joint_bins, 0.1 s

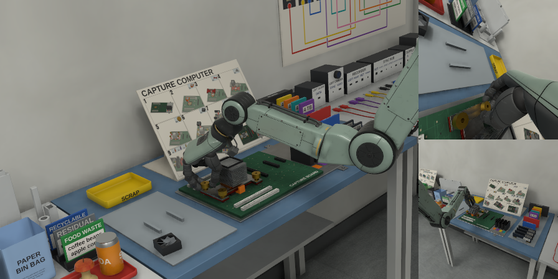R joints -19 22 85 -1 -67 -25, 705 206 850, 18 -23 -96, 79 62 0, 17, tips 20 40 149, 31 78 150, 8 73 150, -13 48 79. Torso joints 658. Base. Camera -389 1007 1493, 74 -56 -36, -63 -76 -11

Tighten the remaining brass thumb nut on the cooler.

128 128 128 128 128 128 0 129 133 126 128 126 127 128 125 127 128 128 127 128 128 128 128
